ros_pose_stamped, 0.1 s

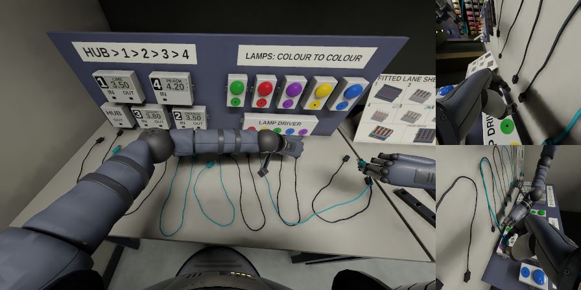R 366 -444 959, 74 -6 -67, 7 100 0, 4, tips 15 34 124, 16 60 125, 6 45 62, -10 42 56, -22 41 51. L 524 -283 866, 71 -22 -67, 31 95 1, 17, tips 15 -24 124, 15 -69 126, 6 -44 74, -10 -40 66, -22 -39 60. Base. Head 0 48. Camera 129 -1 1325, 67 0 -74, 0 -100 0
right_pose: {position: {x: 0.3659, y: -0.4437, z: 0.9593}, orientation: {x: 0.033, y: 0.913, z: -0.016, w: 0.407}}
right_gripper: {position: 0.0038}
right_thumb: {thumb_x: 0.0152, thumb_y: 0.0338, thumb_z: 0.1236}
right_index: {index_x: 0.0156, index_y: 0.0601, index_z: 0.1250}
right_middle: {middle_x: 0.0064, middle_y: 0.0451, middle_z: 0.0625}
right_ring: {ring_x: -0.0104, ring_y: 0.0423, ring_z: 0.0560}
right_little: {little_x: -0.0219, little_y: 0.0413, little_z: 0.0511}
left_pose: {position: {x: 0.5236, y: -0.2833, z: 0.8665}, orientation: {x: 0.144, y: 0.903, z: -0.061, w: 0.400}}
left_gripper: {position: 0.0171}
left_thumb: {thumb_x: 0.0148, thumb_y: -0.0243, thumb_z: 0.1242}
left_index: {index_x: 0.0152, index_y: -0.0692, index_z: 0.1256}
left_middle: {middle_x: 0.0062, middle_y: -0.0437, middle_z: 0.0745}
left_ring: {ring_x: -0.0101, ring_y: -0.0401, ring_z: 0.0660}
left_little: {little_x: -0.0217, little_y: -0.0390, little_z: 0.0596}
base: {forward: 0.0000, left: 0.0000, turn_left: 0.000}
head: {pan: 0.001, tilt: 0.838}

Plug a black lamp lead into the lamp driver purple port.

right_pose: {position: {x: 0.3657, y: -0.4432, z: 0.9595}, orientation: {x: 0.033, y: 0.913, z: -0.016, w: 0.407}}
right_gripper: {position: 0.0000}
right_thumb: {thumb_x: 0.0164, thumb_y: 0.0483, thumb_z: 0.1184}
right_index: {index_x: 0.0180, index_y: 0.0453, index_z: 0.1199}
right_middle: {middle_x: 0.0064, middle_y: 0.0452, middle_z: 0.0624}
right_ring: {ring_x: -0.0106, ring_y: 0.0425, ring_z: 0.0557}
right_little: {little_x: -0.0213, little_y: 0.0408, little_z: 0.0515}
left_pose: {position: {x: 0.5242, y: -0.2825, z: 0.8649}, orientation: {x: 0.144, y: 0.903, z: -0.062, w: 0.401}}
left_gripper: {position: 0.0175}
left_thumb: {thumb_x: 0.0145, thumb_y: -0.0242, thumb_z: 0.1250}
left_index: {index_x: 0.0149, index_y: -0.0695, index_z: 0.1256}
left_middle: {middle_x: 0.0061, middle_y: -0.0437, middle_z: 0.0743}
left_ring: {ring_x: -0.0101, ring_y: -0.0402, ring_z: 0.0663}
left_little: {little_x: -0.0212, little_y: -0.0390, little_z: 0.0603}
